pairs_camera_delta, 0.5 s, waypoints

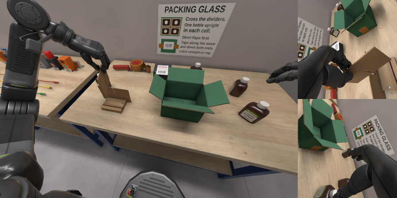R 397 -18 266, 13 38 92, -63 -68 37, 96, tips 15 -12 123, 21 106 124, 4 106 125, -13 107 122, -28 104 102. L -205 -129 435, 1 49 87, -99 12 -6, 0, tips 15 -41 124, 23 -54 125, 6 -54 125, -10 -42 56, -22 -41 51. Base. Head 13 40. Camera 451, -4 -66 -75

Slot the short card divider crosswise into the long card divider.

R: position x=+0 y=+0 z=+1 | L: position x=+14 y=-19 z=+17 rotation rx=+0.8 ry=+13.3 rz=+15.1 thumb thumb_x=+2 thumb_y=-13 thumb_z=-5 index index_x=-2 index_y=+7 index_z=-3 middle middle_x=+0 middle_y=+6 middle_z=-2 ring ring_x=+0 ring_y=+0 ring_z=+0 little little_x=+1 little_y=+0 little_z=+1 | base forward=+0 left=+0 turn_left=+0.0 | head pan=-0.1 tilt=+0.0
